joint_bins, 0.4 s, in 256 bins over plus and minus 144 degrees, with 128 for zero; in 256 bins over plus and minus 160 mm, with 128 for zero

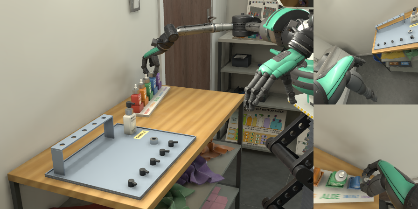R joints 79 81 -73 89 56 -67 59, 539 -552 106, 0 1 -100, 71 -70 0, 22, tips 15 28 124, 24 65 125, 6 65 125, -10 41 57, -21 41 52. L joints 1 69 47 133 80 -101 28, 370 363 275, 0 0 -100, -100 0 0, 96, tips 15 12 123, 21 -106 124, 4 -106 125, -13 -107 122, -28 -104 102. Torso joints 230. Base. Camera 797 1288 636, -14 -93 -34, -99 16 -3

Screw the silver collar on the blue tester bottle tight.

132 113 126 114 122 102 162 18 128 128 128 128 127 128 128 128 128 127 129 127 128 128 128 128 128 128 128 128 128 128 255 128 128 128 128 128 128 128 128 128 128 128 128 128 128 128 128 128 128 128
